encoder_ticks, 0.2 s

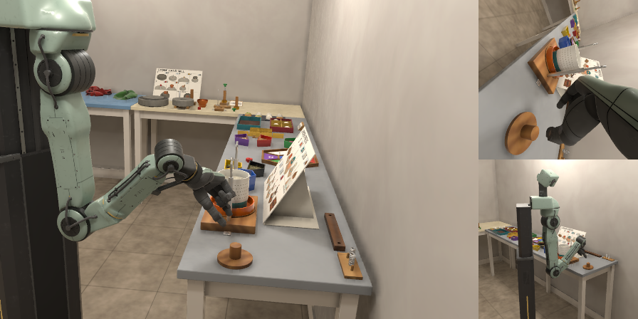R joints -19 -3 138 38 -98 -84, 424 246 122, 56 19 -80, -33 95 0, 31, tips 19 21 149, 20 90 150, 8 52 90, -13 49 79. Torso joints 653. Base. Camera 1039 -694 632, -50 82 -29, 84 54 5
1837,2020,3624,2477,935,1087,31,19,21,149,20,90,150,8,52,90,-13,49,79,653,0,0,2048

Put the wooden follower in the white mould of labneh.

1842,1999,3587,2424,1016,1093,31,19,21,149,20,91,150,8,53,90,-13,48,80,653,0,0,2048
